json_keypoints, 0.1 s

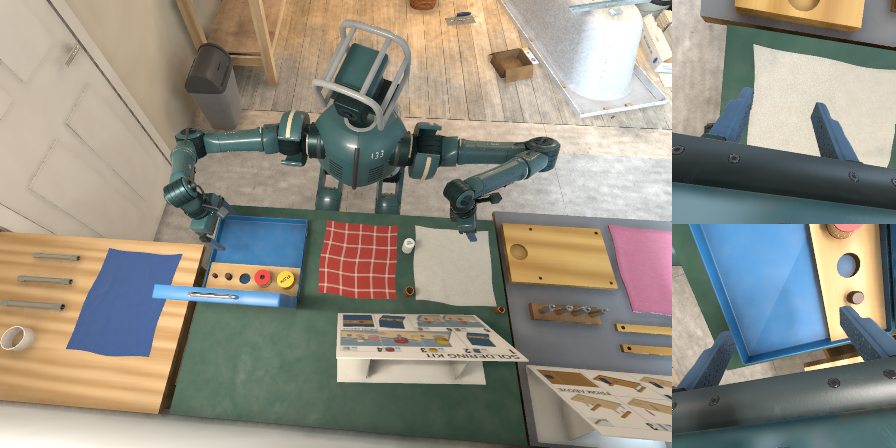R 383 -366 988, 0 26 -97, 100 2 0, 110. L 263 384 948, 1 48 -88, 100 -4 -1, 62. Base. Camera 774 34 1899, -44 -7 -89, -13 99 -1
{"right": {"points": [383.9, -397.0, 1103.9, 318.3, -367.3, 988.0, 448.3, -365.2, 987.9]}, "left": {"points": [261.4, 326.2, 1053.5, 303.5, 382.6, 948.1, 222.0, 385.5, 948.6]}, "base": [0.0, 0.0, 0.000]}

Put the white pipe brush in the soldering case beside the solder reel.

{"right": {"points": [383.7, -397.0, 1104.0, 318.3, -367.3, 988.0, 448.2, -365.2, 988.0]}, "left": {"points": [261.5, 326.0, 1053.4, 303.5, 382.6, 948.0, 222.0, 385.4, 948.6]}, "base": [-6.1, 34.4, 0.046]}
